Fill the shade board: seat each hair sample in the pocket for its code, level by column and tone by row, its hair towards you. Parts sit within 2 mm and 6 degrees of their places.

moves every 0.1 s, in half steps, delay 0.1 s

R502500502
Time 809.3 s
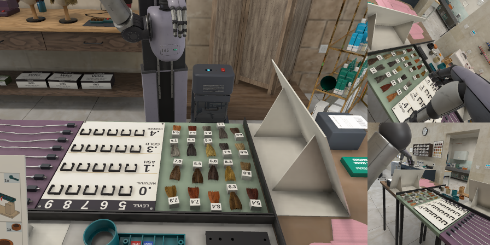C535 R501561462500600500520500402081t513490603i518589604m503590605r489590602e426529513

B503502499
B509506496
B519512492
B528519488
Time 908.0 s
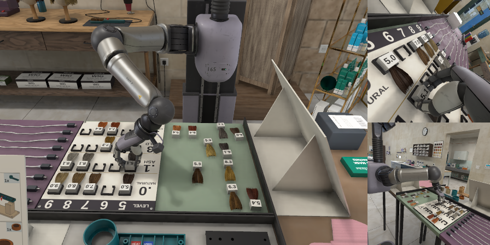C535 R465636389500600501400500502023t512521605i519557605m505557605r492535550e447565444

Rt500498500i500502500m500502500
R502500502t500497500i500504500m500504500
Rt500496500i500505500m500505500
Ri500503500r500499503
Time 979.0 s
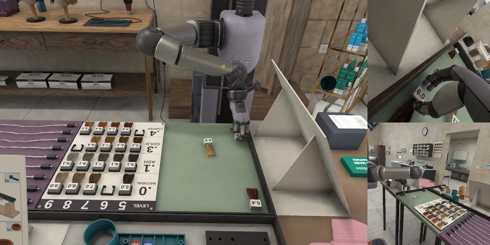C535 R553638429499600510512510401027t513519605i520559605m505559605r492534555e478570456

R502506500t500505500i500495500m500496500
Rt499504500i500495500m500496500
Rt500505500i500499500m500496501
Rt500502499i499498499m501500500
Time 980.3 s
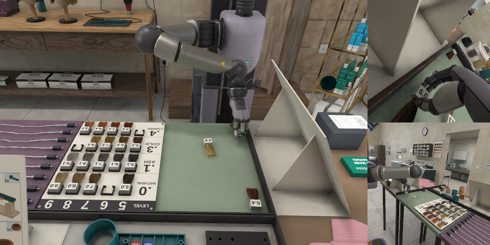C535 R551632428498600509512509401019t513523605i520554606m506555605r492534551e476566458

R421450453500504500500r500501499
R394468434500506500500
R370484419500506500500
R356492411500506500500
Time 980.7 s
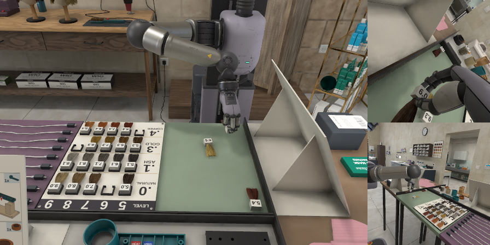C535 R538625419499600510510510401019t513523605i520554606m506555605r492535550e467566468

R348496408500506500500
R344498407500508500500e463522556
R341498405e474520542
R341500405498508502500e483520525
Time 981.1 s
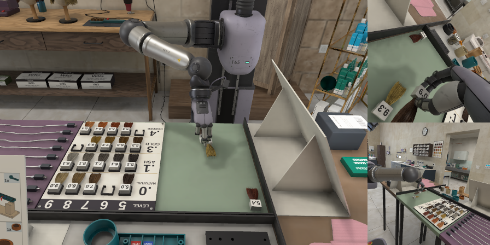C535 R514625405500599510507510401019t513523605i520554606m506555605r492535550e460569477

R341498405498508502500
R343498405498508502500
R343498405498508502500
R343500405
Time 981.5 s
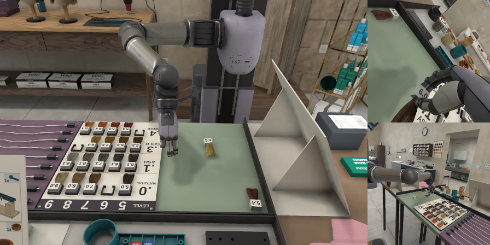C535 R490625390500599510503510401019t513523605i520554606m506555605r492535550e460570477

R343502405498508502500
R346508406
R359518415498508500500e554532422
R379526426
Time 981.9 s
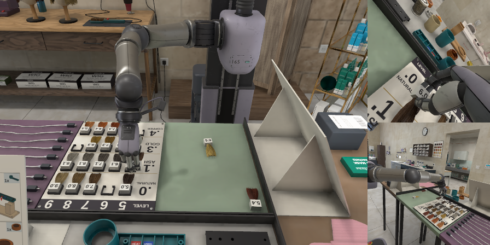C535 R467626376500599510499510401019t513523605i520554606m506555605r492535550e466572468

R410532446
R438528464498504502500
R467520480
R485510492500502502500
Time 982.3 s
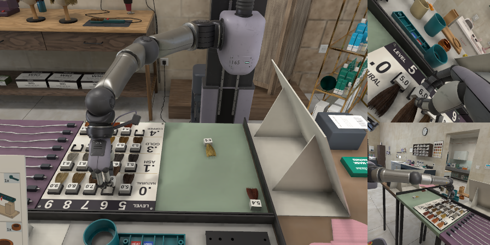C535 R455631368500599510497510401019t513523605i520554606m506555605r492535550e475578458

hold
hold
hold
hold
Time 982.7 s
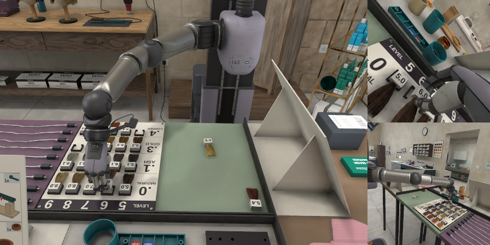C535 R454632368500599510497510401019t513523605i520554606m506555605r492535550e476579456

R503506504498500498500
R503514504
R503522504497500496500
R500522502
R500518502
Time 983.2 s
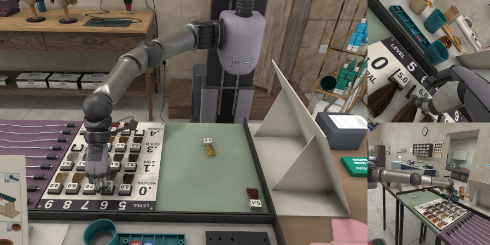C535 R454635368502600509497509400019t513523605i520554606m506555605r492535550e476580457

R502512502t501505499i500497499
R502508502t500502500i500499500m500499500
Rt500499500i500501500m500501500
Rt500498500i500502500m500502500
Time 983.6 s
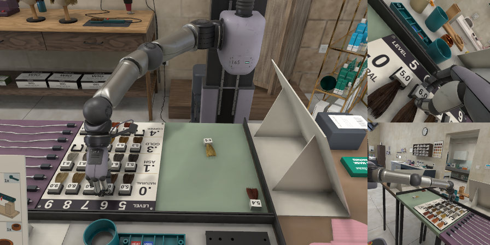C535 R454637368502600509497509400020t513523605i520555606m506555605r492535550e476581456

Rt500497500i500504500m500504500
Rt500496500i500505500m500505500
Rt500494500i500505500r500499503
Rr500499504
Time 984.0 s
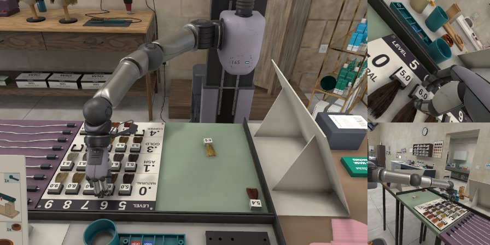C535 R454637368502600509497509400029t513519605i520560606m506560605r492534550e477581456

Rt500496499r500499504
Rr500500503
R502488502t500500499
R505476503i500501500m500502500
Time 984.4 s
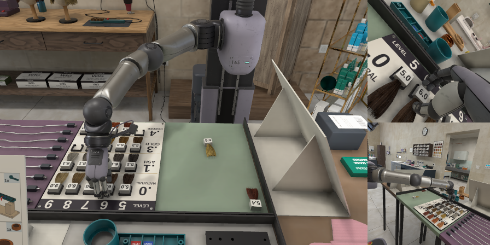C535 R454637368502600509497509400033t513515604i520561606m506561605r492534555e477581456

R513458508500494500500
R526446515500486500500t500500501r500500501
R553442529498470500500
R579446542498454500500
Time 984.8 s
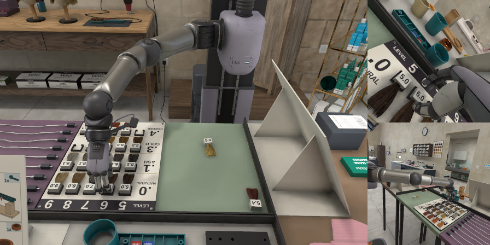C535 R457630369501600509503509400034t513516605i520562606m506563605r492534556e473577460

R608460562496434501500e439482569
R630476577496422501500
R642486589496412499500
R647492595495408497500
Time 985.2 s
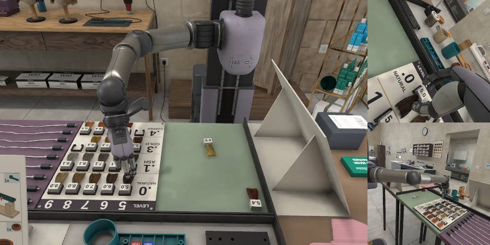C535 R474626379498600507538508408034t513516605i520562606m506563605r492534556e464575470

R647494601495404497500
R646498605495404497500
R643498609495402497500
R641500614497402494500e489510520
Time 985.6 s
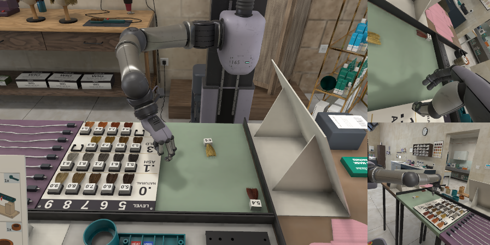C535 R495625394496600503577505437034t513516605i520562606m506563605r492534556e460575477

R635504616497400494500e495516507
R629512617499402494500
R616526609499408494500
R600538595499420494500
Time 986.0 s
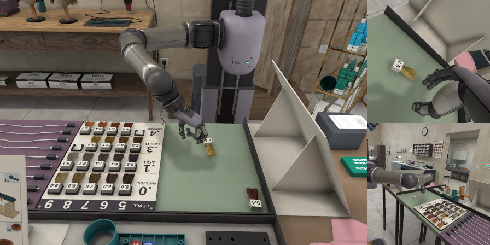C535 R515627411498600500598502482034t513516605i520562606m506563605r492534556e459577478

R575542572499438496500
R552538551501456496500
R530524530
hold
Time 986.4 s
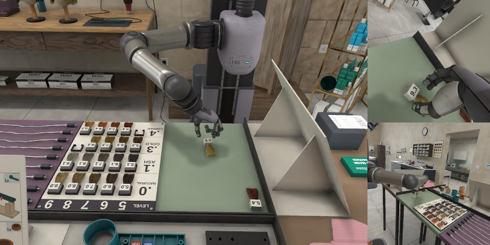C535 R524633420500600500599500511034t513516605i520562606m506563605r492534556e461579475

hold
R503500504500498500500
R502500502
hold
R502502500
R502514500
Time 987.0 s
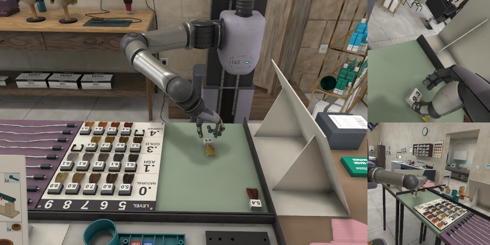C535 R525633421500600500599500513034t513516605i520562606m506563605r492534556e461579475

R502528500
R502534502
R502532502t500506500i500494500m500496500
R502522502i500493500m500495500
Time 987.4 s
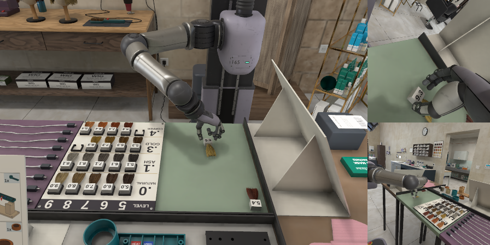C535 R525637421500600500599500513034t513516605i520562606m506563605r492534556e461580475

Rt500506500i500493500m500495500
R502506500t500506500i499493500m500495500
Rt500501500i499498500m500495500
Rt500502499i499496499m500499500
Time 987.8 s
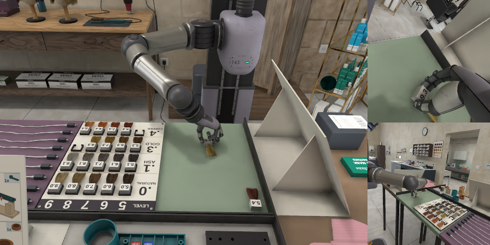C535 R525639421500600500599500513023t513521605i520556606m506557606r492534556e461580474

Rt500507498i499495498m499498499r500500499
Rt501509498r500500497
hold
R502498502i500495499
